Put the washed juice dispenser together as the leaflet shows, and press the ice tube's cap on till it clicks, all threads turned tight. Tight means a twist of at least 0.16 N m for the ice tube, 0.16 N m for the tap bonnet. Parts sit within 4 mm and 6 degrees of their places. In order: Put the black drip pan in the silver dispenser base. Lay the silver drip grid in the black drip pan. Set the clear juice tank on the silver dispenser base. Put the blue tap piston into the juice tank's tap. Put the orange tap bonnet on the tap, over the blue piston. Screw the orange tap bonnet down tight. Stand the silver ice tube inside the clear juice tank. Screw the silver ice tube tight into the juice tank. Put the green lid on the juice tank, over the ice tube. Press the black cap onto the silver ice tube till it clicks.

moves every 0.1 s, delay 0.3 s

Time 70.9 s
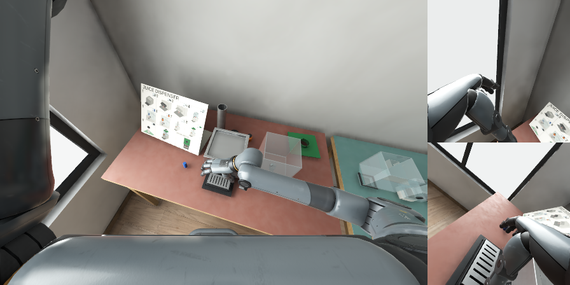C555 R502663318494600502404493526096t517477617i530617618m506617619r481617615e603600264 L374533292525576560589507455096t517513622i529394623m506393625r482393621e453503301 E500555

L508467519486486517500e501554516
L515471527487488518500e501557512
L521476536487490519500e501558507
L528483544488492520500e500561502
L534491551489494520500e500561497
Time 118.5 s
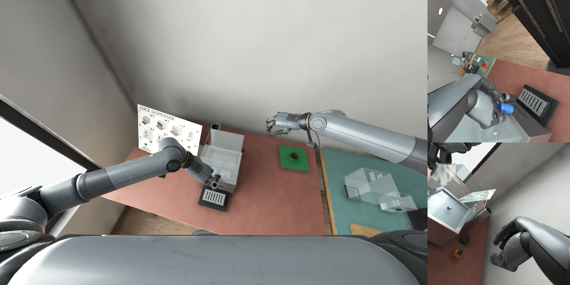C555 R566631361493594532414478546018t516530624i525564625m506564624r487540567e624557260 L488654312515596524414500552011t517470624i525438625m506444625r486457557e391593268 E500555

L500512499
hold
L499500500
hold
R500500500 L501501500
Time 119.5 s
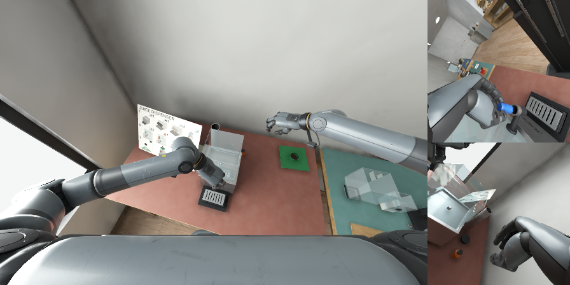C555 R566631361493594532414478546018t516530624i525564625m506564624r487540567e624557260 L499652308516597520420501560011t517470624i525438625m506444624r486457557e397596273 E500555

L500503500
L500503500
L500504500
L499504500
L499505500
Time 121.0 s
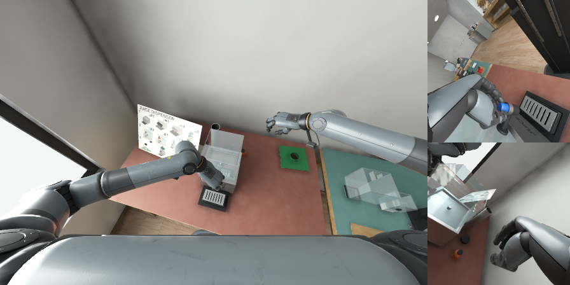C555 R566631361493594532414478546018t516530624i525564625m506564624r487540567e624557260 L499660307515597518420501560011t517469624i525438625m506444624r486457557e399598273 E500555

L500503500
L499504500t501493498i500505498m500503499
Lt501492498i500506498m500504499
L500500500t501490497
hold
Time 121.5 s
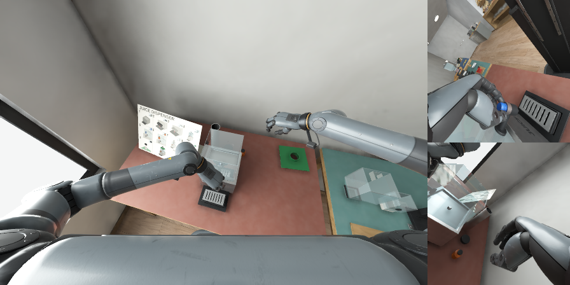C555 R566631361493594532414478546018t516530624i525564625m506564624r487540567e624557260 L499662308515597518420501560011t517469623i525438625m506444624r486457557e399599272 E500555

L500500501
Lm500504498
hold
hold
Lt501493499i500505499m500503499
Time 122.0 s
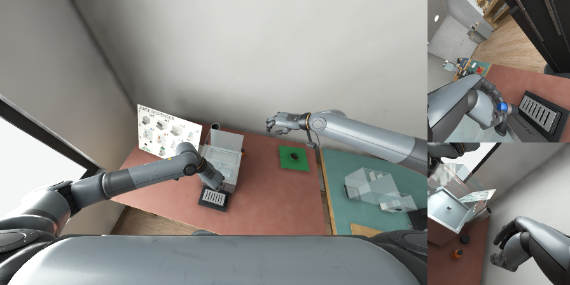C555 R566631361493594532414478546018t516530624i525564625m506564624r487540567e624557260 L499662307515597518420501560011t517469623i525439624m506444625r486457557e399599272 E500555

Lt500497500i500502500m500501500
Lt500501500i500499500m500499500
Lm500499500
Lt500501500i500498500m500498500
Lt500502500i500497500m500497500
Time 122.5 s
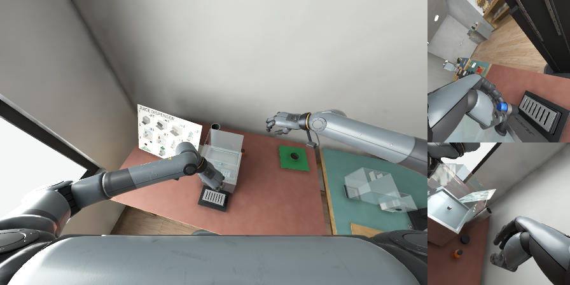C555 R566631361493594532414478546018t516530624i525564625m506564624r487540567e624557260 L499662308515597518420501560012t516470624i525439625m506444625r486457557e399599273 E500555

L500500500t500505500i501494500m500493500r500500501
Lt500507500i501491500m500488500r500501505
Lt500504500
Li500498500r500501505
Li500501500r500501505
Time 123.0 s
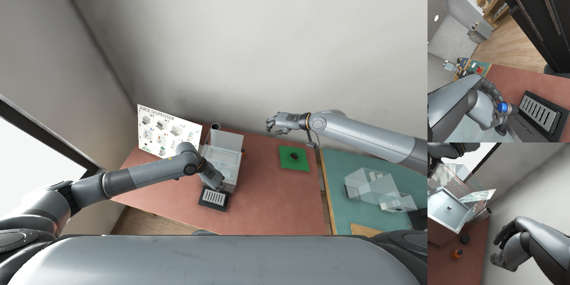C555 R566631361493594532414478546018t516530624i525564625m506564624r487540567e624557260 L499662308515597518420501560019t516473624i525435625m506440625r486457557e399599272 E500555

Lr500501504
Lr500501503
hold
L500498500
L500488500
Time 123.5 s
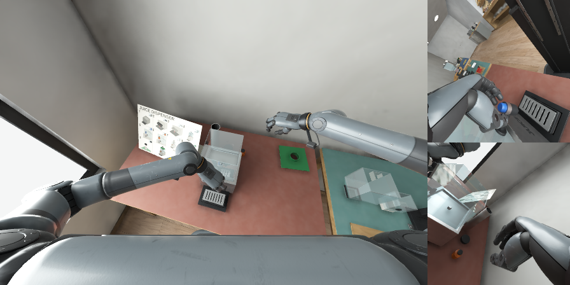C555 R566631361493594532414478546018t516530624i525564625m506564624r487540567e624557260 L499662308515597518420501560030t516477623i526429625m506430625r487459564e399599272 E500555

L500476500
L500471499
L499473499
L500483500
hold
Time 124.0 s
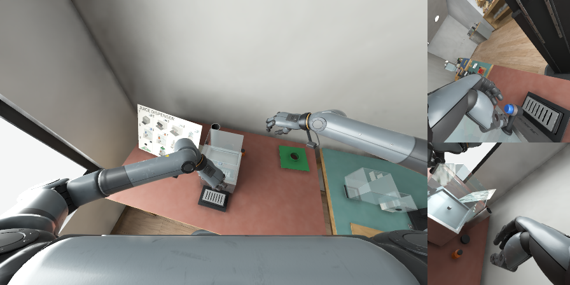C555 R566631361493594532414478546018t516530624i525564625m506564624r487540567e624557260 L499656308515597519420501560030t516477623i526430625m506430625r487460566e398597273 E500555

L500500500499500500500
hold
hold
R495514504500502501500t500498500i500502500m500502501 L486497502501495499500
R489529510500504502500t500492500i501508500m500508500 L470493505502489497500
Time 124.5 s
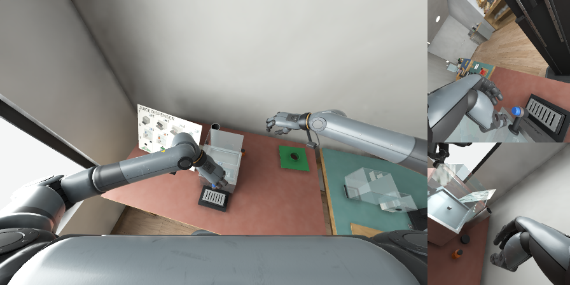C555 R566631361493594532414478546018t516530624i525564625m506564624r487540567e624557260 L499649307515597518420501559030t516477623i526430625m506430625r487460566e397595274 E500555

R484541514500505503500t500487500i501513500m500513500 L457490509501484496500
R481549516500507504500t500487500i501513500m500513500 L448489514500480495500
R480554517501508504500 L447489521499478495500
R480556518501507504500 L450488527499477496500
R481556518501507504500 L453488533500477496500
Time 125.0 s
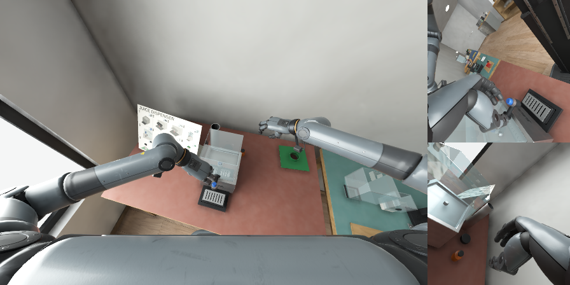C555 R561645366491594532418475551038t516520624i526574625m506574624r487540567e621567264 L485645310515596522410504543030t516477623i526430625m506430625r487460566e387589265 E500555

R482554518501508504500 L457489537500479496500
R486545513500506503500 L466491533500483497500
R490533509500504501500 L476494527500487498500
R491529507500503501500e481504520 L480495524500488498500
R493530505500503502500e482489533 L478493527500487497500
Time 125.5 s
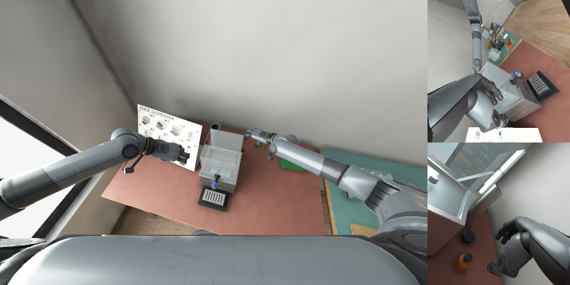C555 R550671374488594533427469561049t516514624i527580625m506580625r487540567e606591273 L461639325513595527401512507030t516477623i526430625m506430625r487460566e375574251 E500555

R499527506501503501500e480487534 L470491535500484497500
R501522504 L465490542500481497500
R500512502 L465490543500481496500
L469490538500482496500
L477491528500486498500
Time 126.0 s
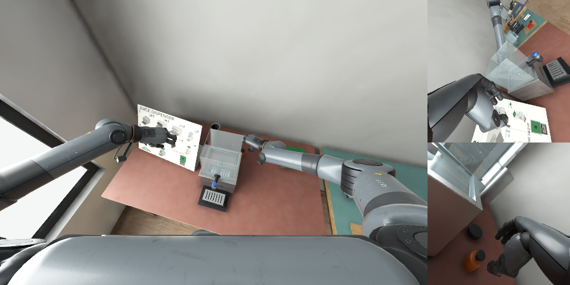C555 R546689378487593534432467565049t516514624i527580625m506580625r487540567e594591286 L444635344510595530404517476030t516477623i526430625m506430625r487460566e374572251 E500555

L485495518500491499500
L493498508
hold
hold
hold
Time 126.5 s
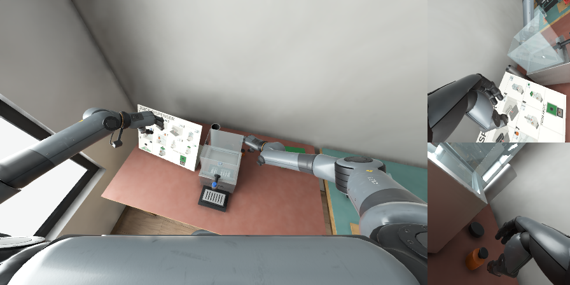C555 R546691379488593534432467565049t516514624i527580625m506580625r487540567e592591289 L431631360507595531415522453030t516477623i526430625m506430625r487460566e375573254 E500555

hold
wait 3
R496509497t500503500i500499500m500499500
R493519493t500501500i500498500m500498500 L500500499
R493524493
R496523496 L500500500
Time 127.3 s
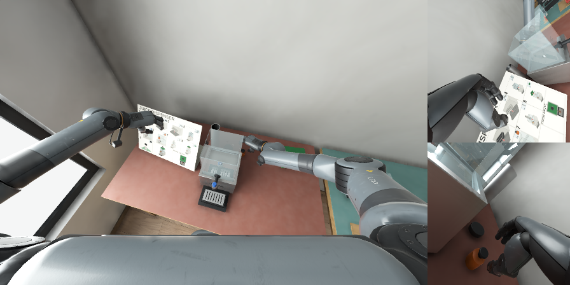C555 R546691378488593534432467565049t516514624i527580625m506580625r487540567e592591288 L431631360507595532414522453030t516477623i526430625m506430625r487460566e376573254 E500555

R497519498
R499515500
R500508500
hold
Rt501500500
